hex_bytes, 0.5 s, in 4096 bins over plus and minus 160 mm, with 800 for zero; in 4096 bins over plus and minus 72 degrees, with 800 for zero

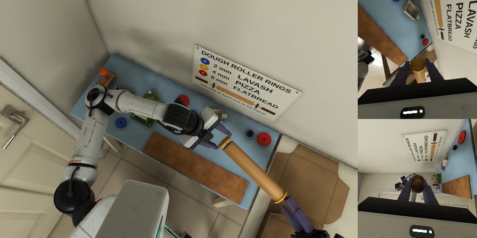R 356 913 48, -53 -14 84, -24 97 2, 33. L 142 853 246, 57 82 -1, 67 -46 58, 54. Base. Camera 1130, 0 94 35, 100 0 0

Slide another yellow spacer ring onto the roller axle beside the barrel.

800800800800800800FFF78A7FC8397F57FB800A71800800800
